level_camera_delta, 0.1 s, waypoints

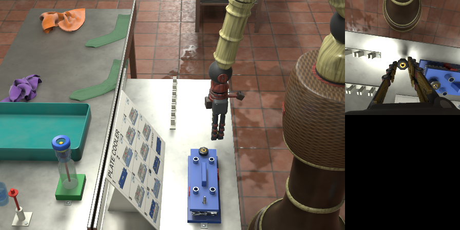R 152 1234 1348, -1 100 0, 15 0 -99, 33. Base. Camera 2160, -1 65 76, 100 1 0

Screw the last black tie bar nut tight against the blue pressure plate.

R491460447500443500489 B500500500
